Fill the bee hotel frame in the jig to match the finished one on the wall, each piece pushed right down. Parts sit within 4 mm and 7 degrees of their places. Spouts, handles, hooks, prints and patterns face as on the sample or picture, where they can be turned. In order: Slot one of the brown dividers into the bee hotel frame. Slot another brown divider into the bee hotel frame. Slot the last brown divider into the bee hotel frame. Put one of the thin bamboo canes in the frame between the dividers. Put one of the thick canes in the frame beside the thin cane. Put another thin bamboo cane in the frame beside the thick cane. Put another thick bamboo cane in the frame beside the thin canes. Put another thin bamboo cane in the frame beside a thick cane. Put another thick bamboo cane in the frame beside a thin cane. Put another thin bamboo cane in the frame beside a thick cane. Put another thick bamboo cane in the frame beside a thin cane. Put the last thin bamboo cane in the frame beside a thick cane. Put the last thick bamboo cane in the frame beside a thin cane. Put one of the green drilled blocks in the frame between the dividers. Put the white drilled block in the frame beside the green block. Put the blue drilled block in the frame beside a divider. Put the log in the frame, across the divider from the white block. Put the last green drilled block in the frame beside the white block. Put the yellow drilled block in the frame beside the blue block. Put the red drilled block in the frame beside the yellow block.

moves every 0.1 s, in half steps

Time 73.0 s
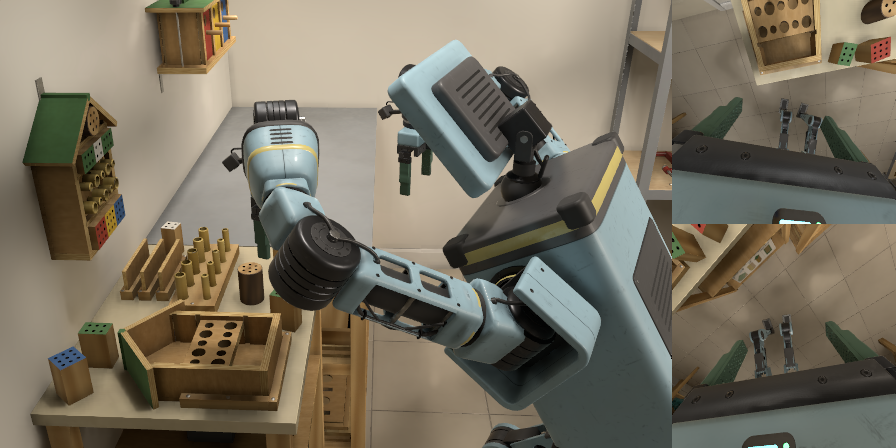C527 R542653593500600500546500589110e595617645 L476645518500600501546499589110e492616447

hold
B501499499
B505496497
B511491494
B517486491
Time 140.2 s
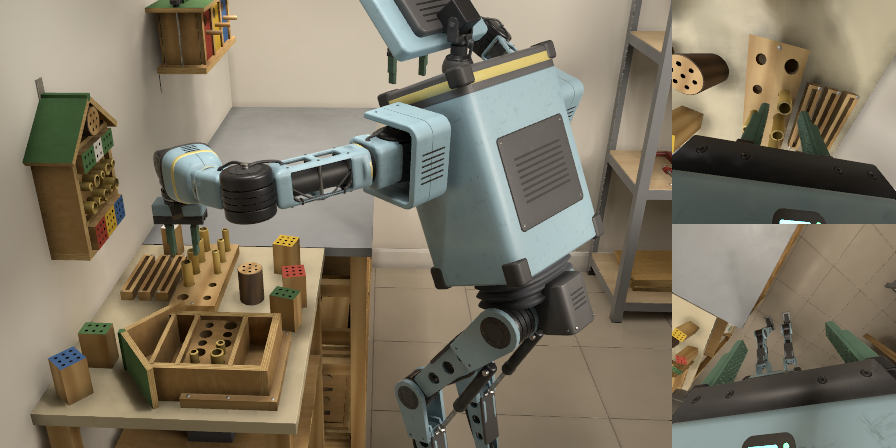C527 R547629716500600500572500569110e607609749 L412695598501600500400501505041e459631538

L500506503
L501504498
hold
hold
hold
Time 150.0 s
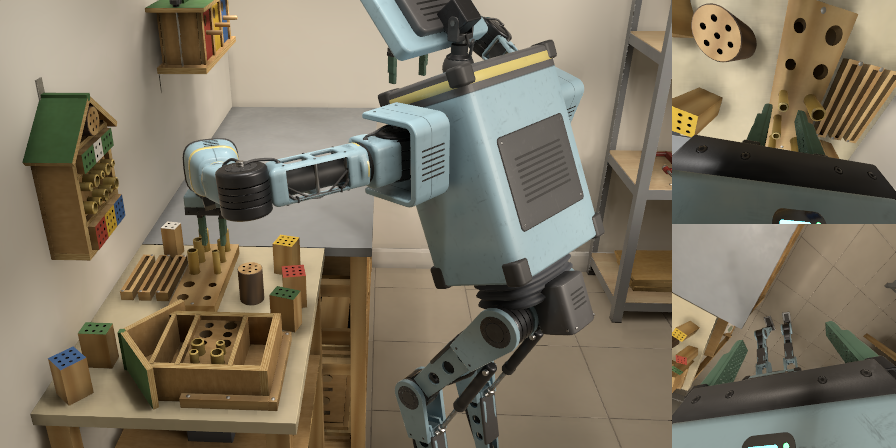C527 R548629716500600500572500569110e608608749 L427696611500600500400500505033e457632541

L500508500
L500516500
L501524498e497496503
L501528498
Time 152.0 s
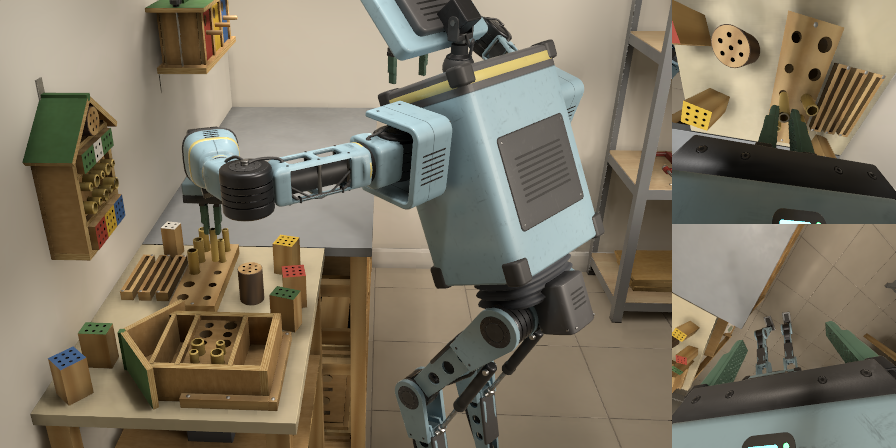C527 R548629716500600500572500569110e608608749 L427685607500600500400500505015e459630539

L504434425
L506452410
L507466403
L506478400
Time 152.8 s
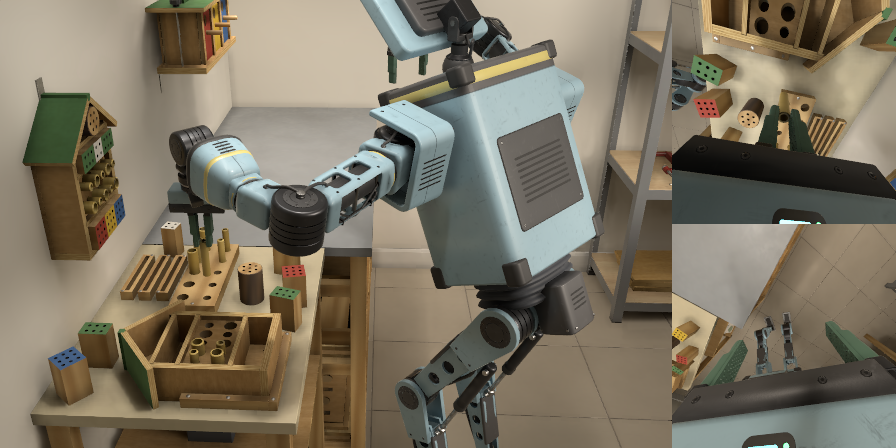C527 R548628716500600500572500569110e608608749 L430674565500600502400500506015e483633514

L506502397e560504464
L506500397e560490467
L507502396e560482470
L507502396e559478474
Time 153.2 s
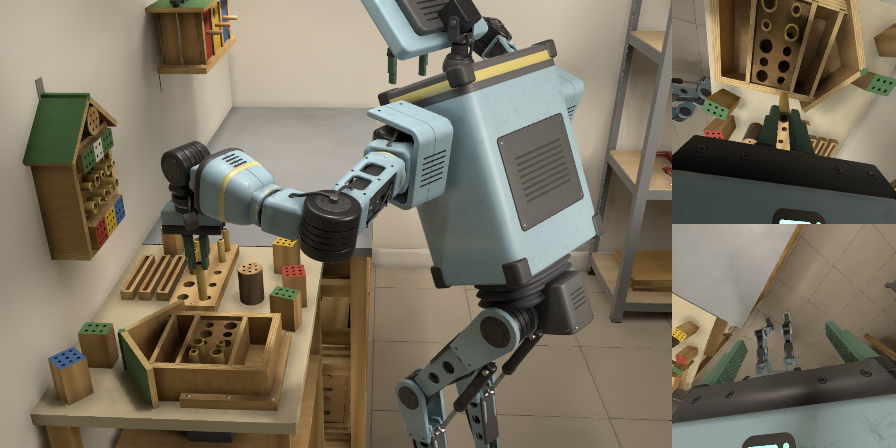C527 R548629716500600500572500569110e608608749 L432674543500600502400500506015e497632506

L505510405e548488481
L505520415e539500486
L503526444
L502528473
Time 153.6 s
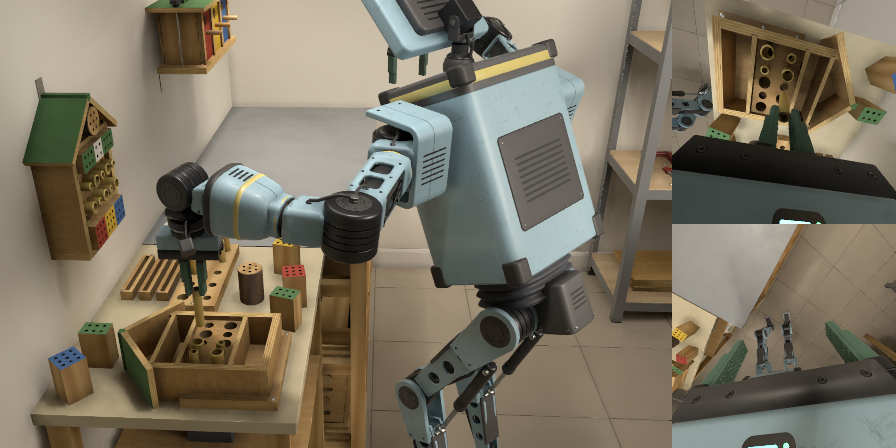C527 R548628716500600500572500569110e608608749 L433679528500600502400500505015e505631503

L500518494
hold
L500502500
hold
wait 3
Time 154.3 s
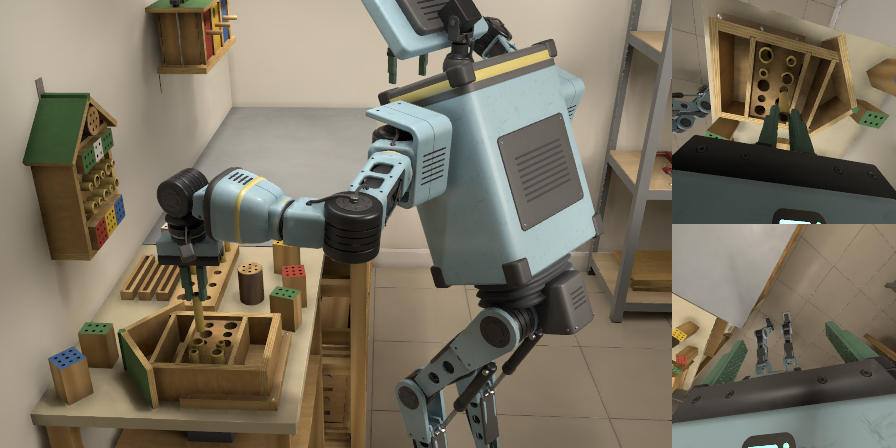C527 R548629716500600500572500569110e608608749 L433680527500600501400500505015e506631503

L500512500
L501524498
L501532496
L500534497e503510500
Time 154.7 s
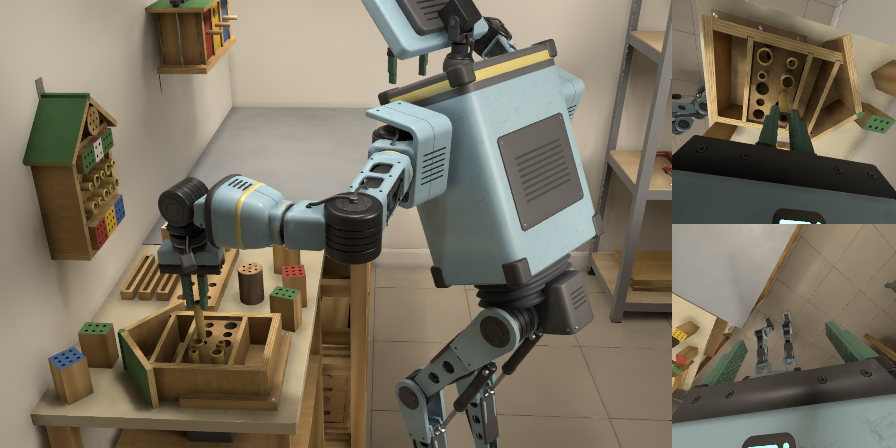C527 R548629716500600500572500569110e608608749 L433685527500600502400500505015e506631503

L501530498
L500522500
L500512500
hold
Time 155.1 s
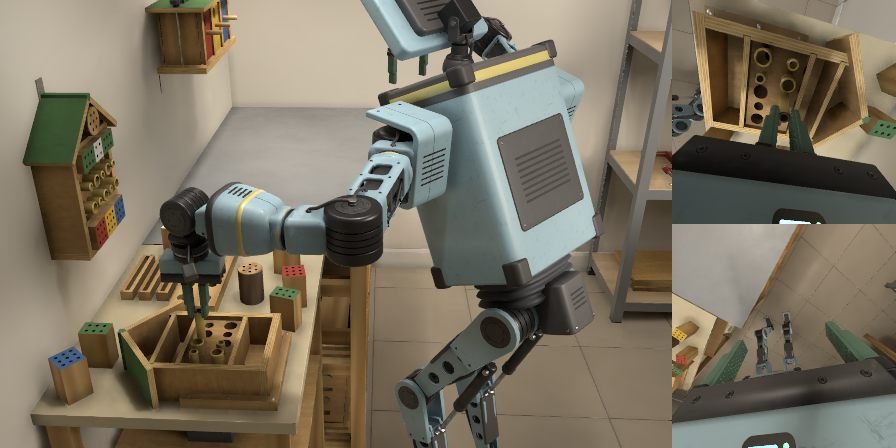C527 R548628716500600500572500569110e608608749 L433690527500600502400500505015e506633503

hold
hold
L500516500
L500532500
L500552500e496510502
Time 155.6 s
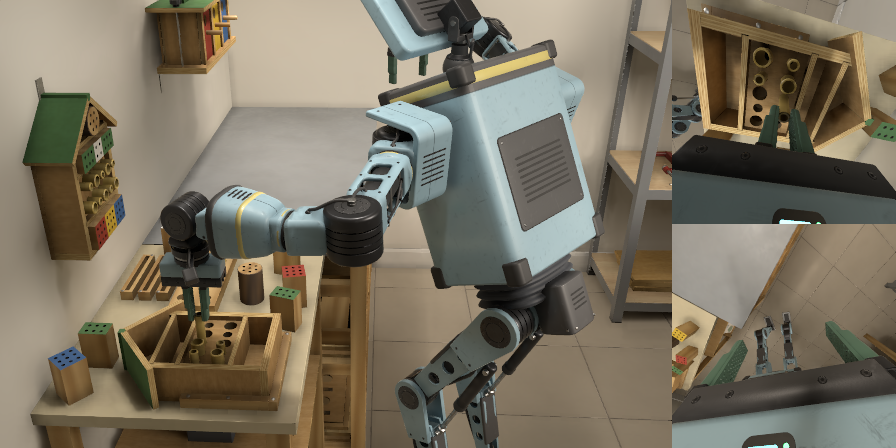C527 R548629716500600500572500569110e608608749 L433691527500600502400500505015e506633503

L500564500e496512502
L501556498e496510502
L501538498e496508502
L501520498
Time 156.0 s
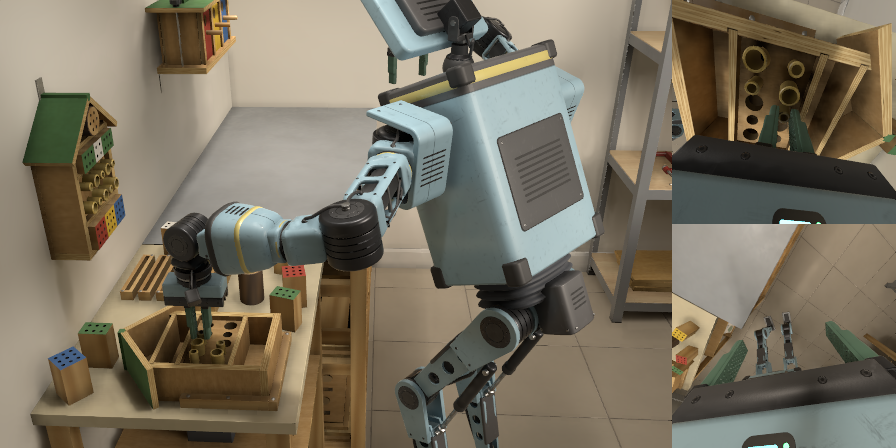C527 R548629716500600500572500569110e608608749 L433702527500600502400500505015e505635503

L501510498498500499500
hold
hold
L501506498
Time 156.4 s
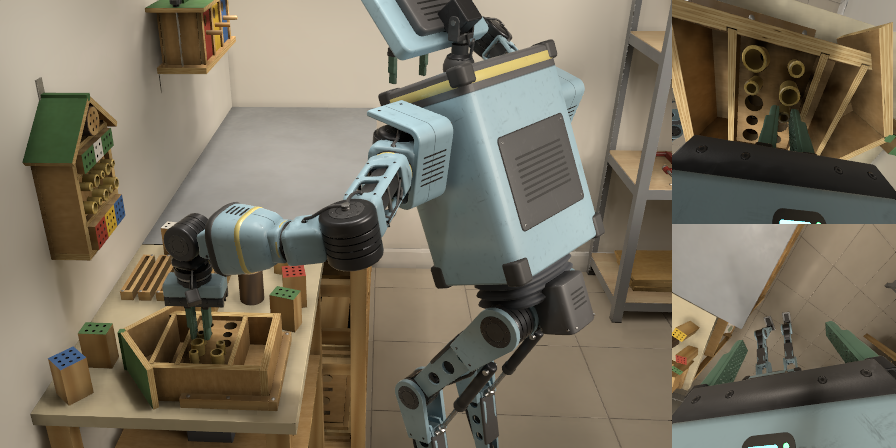C527 R548629716500600500572500569110e608608749 L433702527500600501400500505015e505635503

L500502500498500499510
L500500500498500499507
hold
hold
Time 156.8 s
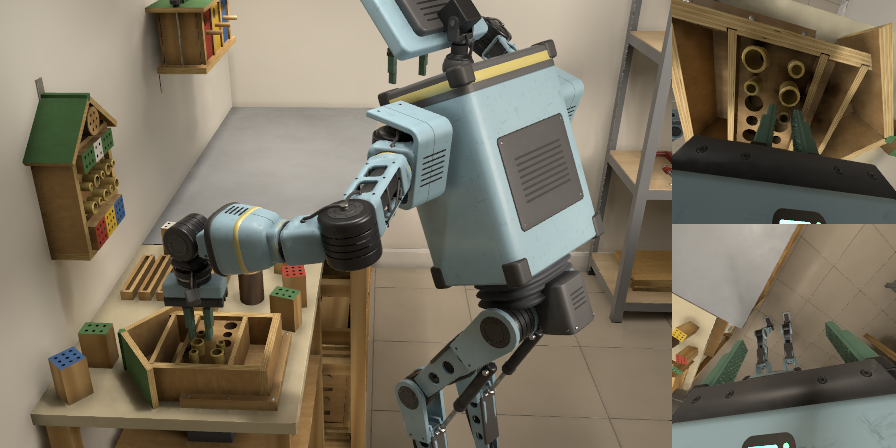C527 R548629716500600500572500569110e608608749 L433703527500600501400500505022e505635503

L500498500
L500486500
L499472504
L495460525
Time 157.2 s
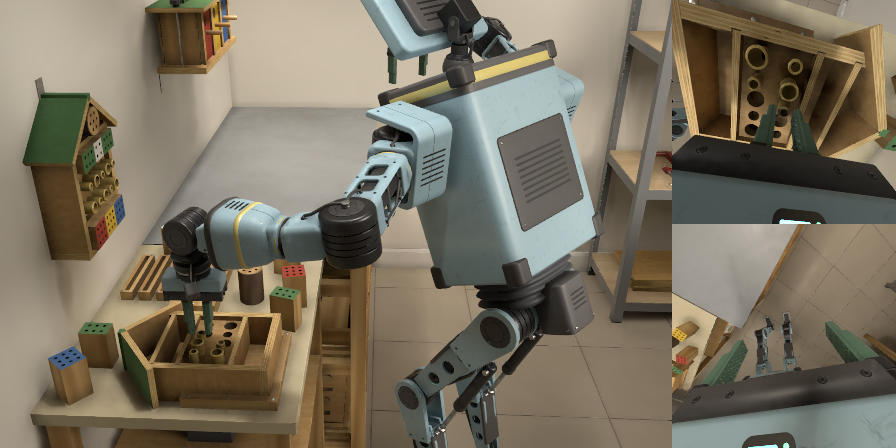C527 R548628716500600500572500569110e608608749 L433698528500600501400500505022e505634503

L488454551500500500519e478498507
L481466578e457502516
L478482597e444498523
L477494604e437494528
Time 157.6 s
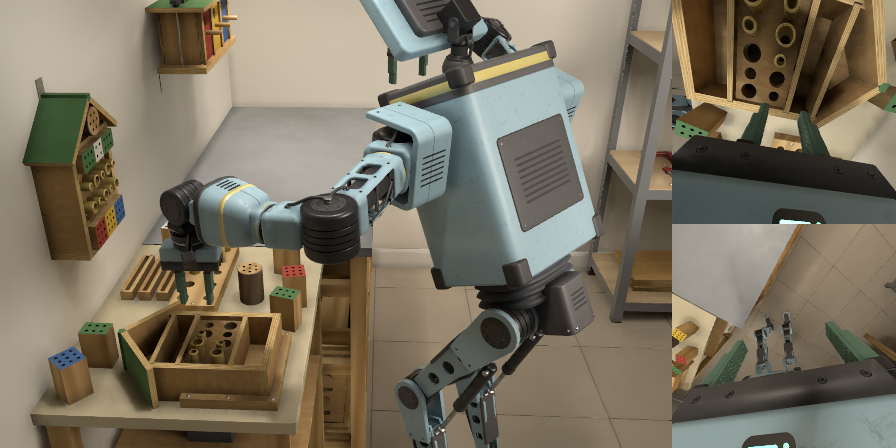C527 R548629716500600500572500569110e607609749 L429692546500600501400500505041e497633506

L477498604e430496535
L475500603e433498538
L477500604
L477498604
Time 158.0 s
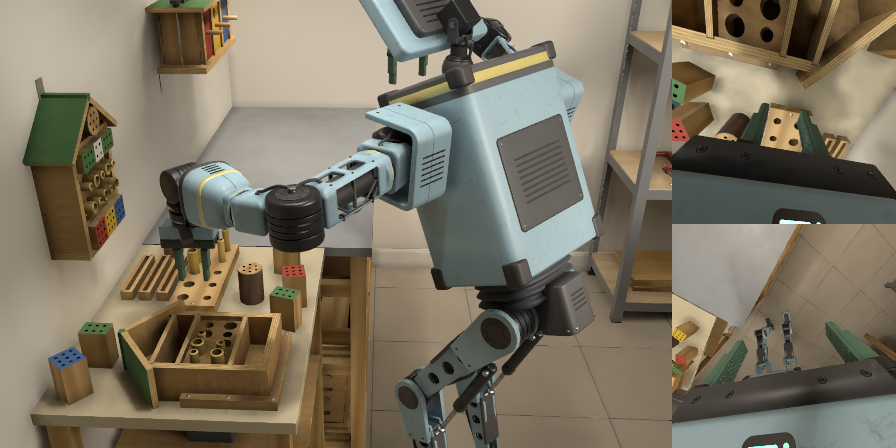C527 R548629716500600500572500569110e607609749 L423692568501600500400501505041e482632514

L476496605
L475498603
L475500603
L477500604
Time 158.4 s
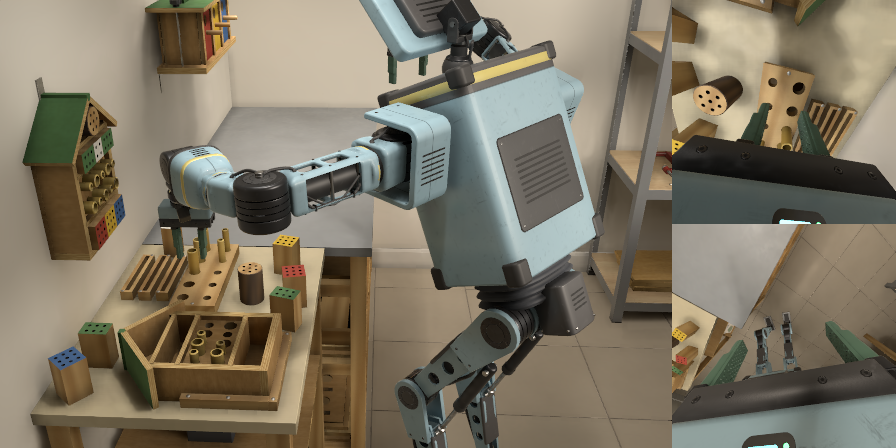C527 R548628716500600500572500569110e607609749 L418691590501600500400501505041e467631528

L478500602e443494575
L478506597e449492578
L481512587e458494574
L486520559e474498549
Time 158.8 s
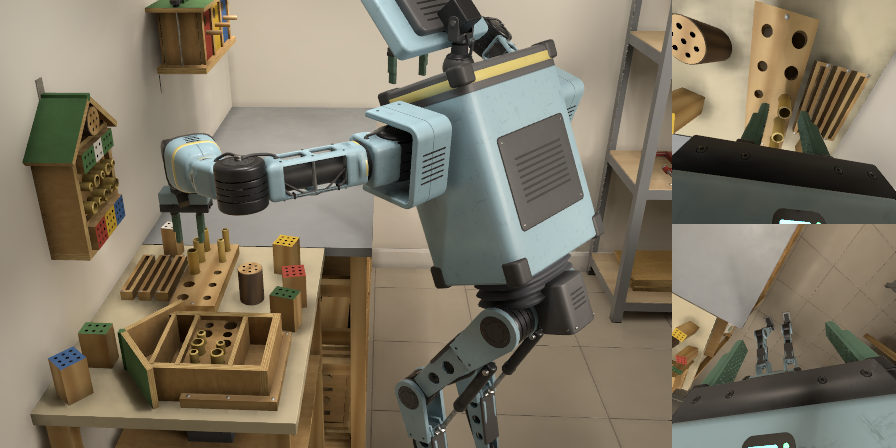C527 R548629716500600500572500569110e608608749 L414692608501600500400501505041e455630544

L494522529
L498514509
L499506502
hold
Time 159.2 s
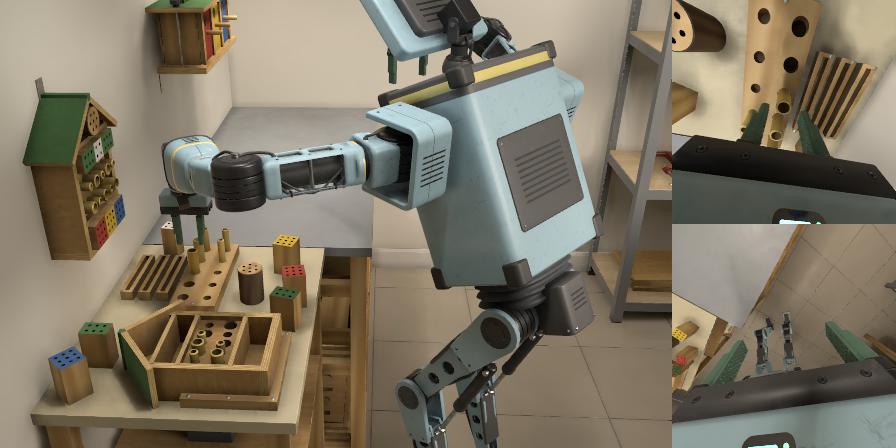C527 R548628716500600500572500569110e607609749 L413696612501600500400501505041e454630548

L500502500
hold
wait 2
L500508500
L500516500499500502500
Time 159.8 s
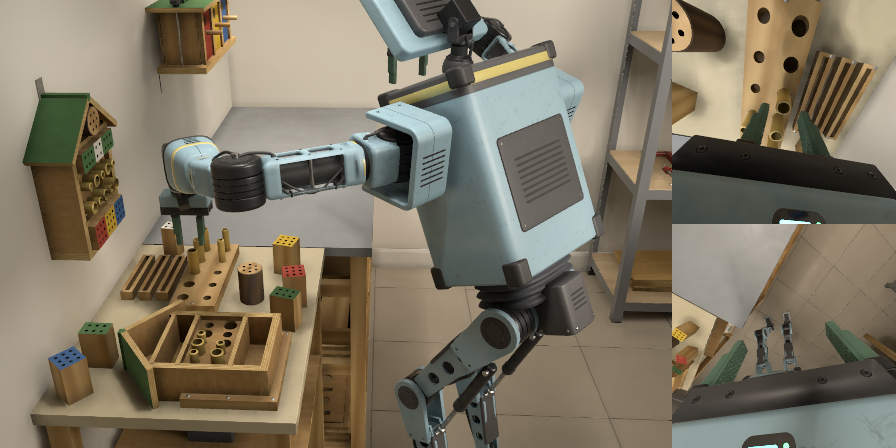C527 R548629716500600500572500569110e607609749 L413696612501600500400500505041e454630548

L500526500
L502530501
L500526500
L500518500
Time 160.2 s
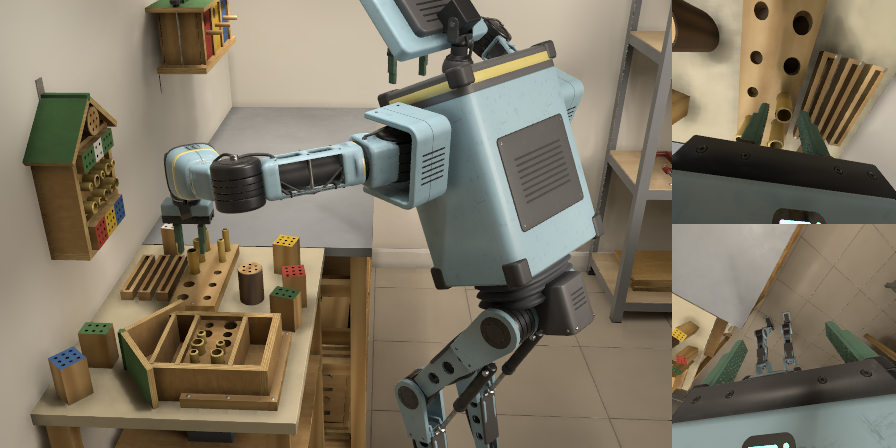C527 R548629716500600500572500569110e607609749 L413701612500600500400500505041e453632549

hold
hold
L500500500500500500460
hold
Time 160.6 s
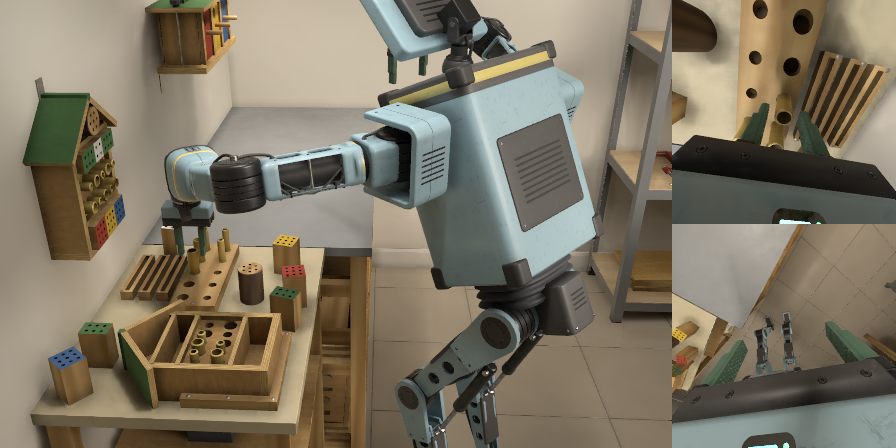C527 R548629716500600500572500569110e607609749 L413703612500600500400500505041e453632549

hold
hold
L500498500
L500486500
